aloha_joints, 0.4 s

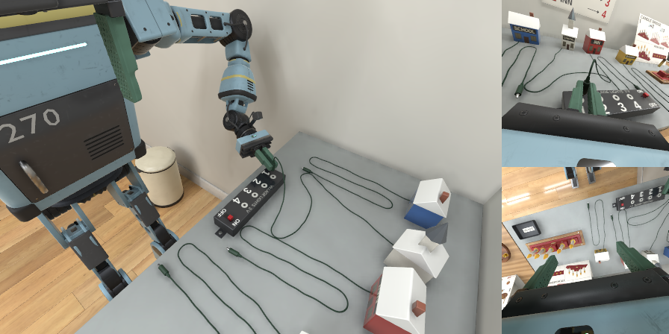R joints 124 17 -71 85 -71 115 -105, 427 -65 1284, 0 0 -100, 0 100 0, 110. L joints 44 85 -92 119 -83 -46 -32, 378 369 897, 93 -31 -21, -31 -95 3, 11. Torso joints 491. Base. Camera 662 -116 1390, -44 59 -67, 79 61 2
[0.773, 1.478, -1.605, 2.071, -1.441, -0.807, -0.564, 0.10, 2.157, 0.301, -1.236, 1.487, -1.247, 2.010, -1.825, 1.00, 0.491, 0.000, 0.000, 0.000]

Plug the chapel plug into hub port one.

[1.032, 1.464, -1.875, 2.060, -1.434, -0.816, -0.571, 0.00, 2.154, 0.301, -1.237, 1.486, -1.248, 2.009, -1.826, 1.00, 0.491, 0.000, 0.000, 0.000]
